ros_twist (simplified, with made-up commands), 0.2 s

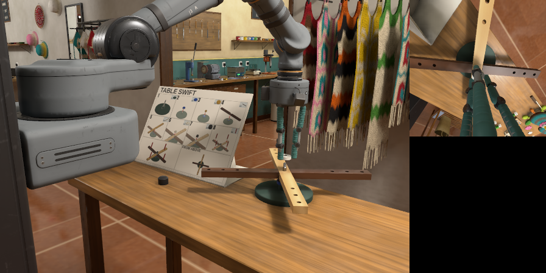R 629 -70 124, 0 1 -100, 100 1 0, 31. Base. Camera -197 -560 400, 70 67 -24, 69 -72 -1

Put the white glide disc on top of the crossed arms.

twist: {linear: {x: 0.000, y: 0.000, z: 0.000}, angular: {x: 0.00, y: 0.00, z: 0.00}}
gripper: {position: 0.000}
cmd_vel: {linear: {x: 0.000, y: 0.000}, angular: {z: 0.00}}
